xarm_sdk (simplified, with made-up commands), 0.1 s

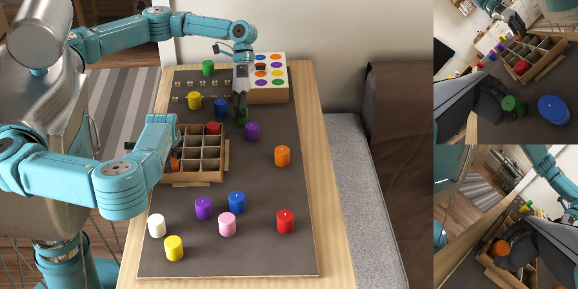R 381 -4 64, 0 1 -100, 0 100 1, 36, tips 14 22 124, 24 72 125, 6 73 125. L 571 232 65, 0 0 -100, 0 100 0, 34, tips 15 -23 124, 24 -72 125, 6 -72 125. Base. Camera 600 -1106 997, -6 78 -62, 100 3 -6
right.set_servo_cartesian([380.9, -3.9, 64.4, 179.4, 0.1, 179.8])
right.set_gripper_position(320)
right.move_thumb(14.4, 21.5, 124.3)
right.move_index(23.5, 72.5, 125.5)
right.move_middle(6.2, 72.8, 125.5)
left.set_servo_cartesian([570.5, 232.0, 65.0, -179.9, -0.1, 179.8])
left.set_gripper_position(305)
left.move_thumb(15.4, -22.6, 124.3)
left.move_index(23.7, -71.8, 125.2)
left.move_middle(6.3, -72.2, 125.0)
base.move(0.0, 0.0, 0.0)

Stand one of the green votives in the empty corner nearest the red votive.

right.set_servo_cartesian([380.7, -4.0, 64.1, 179.4, 0.1, 179.8])
right.set_gripper_position(340)
right.move_thumb(15.2, 21.0, 124.2)
right.move_index(23.5, 74.5, 125.5)
right.move_middle(6.2, 74.8, 125.5)
left.set_servo_cartesian([570.5, 232.0, 91.0, -179.9, -0.1, 179.8])
left.set_gripper_position(176)
left.move_thumb(16.3, -32.1, 122.6)
left.move_index(22.9, -67.5, 124.6)
left.move_middle(6.3, -68.0, 124.0)
base.move(-0.1, -0.1, 0.0)
